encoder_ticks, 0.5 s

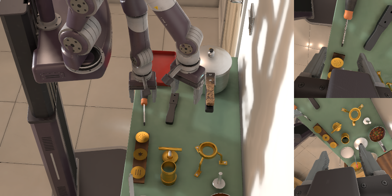R joints 24 15 17 112 0 35 -75, 370 -331 385, 0 0 -100, 77 -63 0, 69. L joints -59 57 24 94 1 6 143, 247 -119 132, 0 0 -100, 100 -9 0, 71. Torso joints 968. Base. Camera 186 -1315 1534, 4 65 -76, 100 -9 -2
2325,2216,2247,3328,2046,2451,1197,69,1380,2692,2316,3113,2056,2122,3675,71,968,0,0,2048

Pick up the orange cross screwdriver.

2324,2215,2247,3329,2046,2451,1197,69,1385,2712,2320,3099,2059,2112,3666,58,968,0,0,2048
